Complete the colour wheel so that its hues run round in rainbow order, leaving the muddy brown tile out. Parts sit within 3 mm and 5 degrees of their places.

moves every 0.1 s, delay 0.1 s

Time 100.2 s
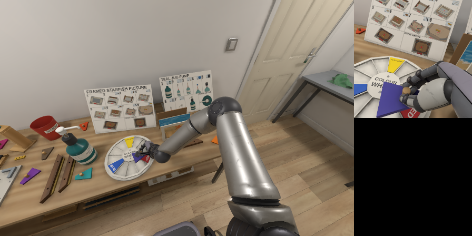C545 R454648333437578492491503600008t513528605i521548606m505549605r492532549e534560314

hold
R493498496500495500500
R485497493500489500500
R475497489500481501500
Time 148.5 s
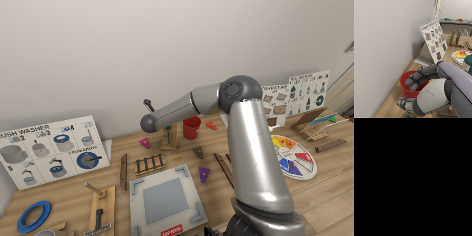C545 R488610364477568570595500532021t513522605i520556605m506556605r492534555e535540307

R444511494499466500500
R445515495499467499500
R447521495498468498500
R450528496497470497500
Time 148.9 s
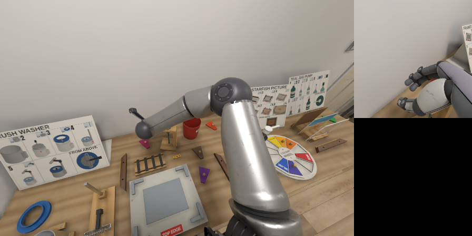C545 R468615361452569554574500567021t513522605i520556605m506556605r492534555e530542307

R457537497496474496500
R465545498496479495500
R475552498496485494500
R484555499497491495500
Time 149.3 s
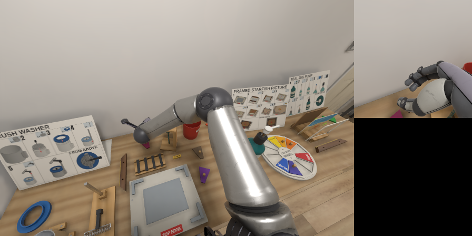C545 R452628360442574534550500586021t513522605i520556605m506556605r492534555e524549309

R492556499498495497500e484541507
R496555499e487544506
R498549499500499500500
R500540499
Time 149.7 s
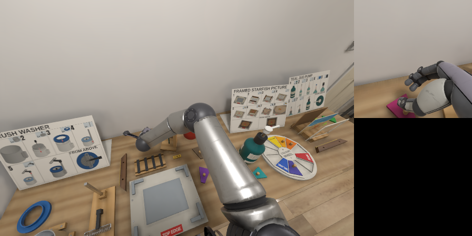C545 R449649359443577528545500589021t513522605i520556605m506556605r492534555e517563312

R500524499
hold
hold
hold
